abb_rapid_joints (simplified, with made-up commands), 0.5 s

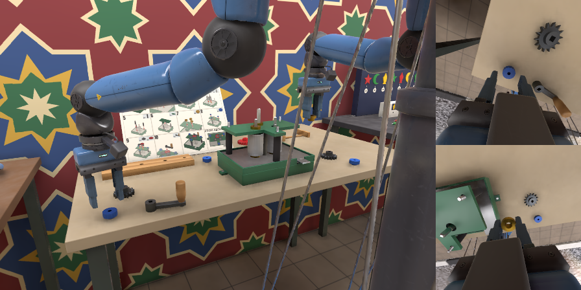R joints 0 -5 107 0 -101 0, 404 -220 170, 1 -1 -100, 0 -100 1, 31. L joints 45 -3 84 0 -80 -30, 308 445 52, 0 0 -100, 26 -97 0, 47. Torso joints 845. Base. Camera -300 420 337, 88 -37 -29, -39 -92 -2
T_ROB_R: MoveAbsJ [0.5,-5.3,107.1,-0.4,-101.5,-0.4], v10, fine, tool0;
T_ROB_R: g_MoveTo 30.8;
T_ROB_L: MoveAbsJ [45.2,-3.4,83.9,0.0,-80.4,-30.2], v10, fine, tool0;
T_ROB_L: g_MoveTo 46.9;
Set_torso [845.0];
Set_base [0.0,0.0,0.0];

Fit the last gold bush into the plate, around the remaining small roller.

T_ROB_R: MoveAbsJ [-18.3,-0.6,108.7,-0.2,-108.2,17.8], v300, fine, tool0;
T_ROB_R: g_MoveTo 0.0;
Set_base [0.1,-0.1,0.0];
